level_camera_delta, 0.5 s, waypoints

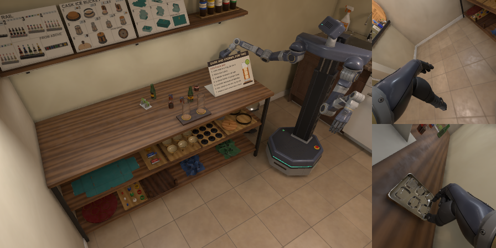R 321 1253 2290, -14 97 22, -91 -4 -40, 22, tips 15 21 125, 15 73 126, 6 43 75, -10 40 66, -22 39 59. L 1015 1265 1349, -3 100 3, 73 1 68, 96, tips 15 12 123, 21 -106 124, 4 -106 125, -13 -107 122, -28 -104 102. Base. Camera 1328, -2 67 74, 100 3 0

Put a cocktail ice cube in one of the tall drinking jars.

R496522504500503500499t500500500i500501500m500500500r500499500l501499499 L500500500500500500500 B500500500
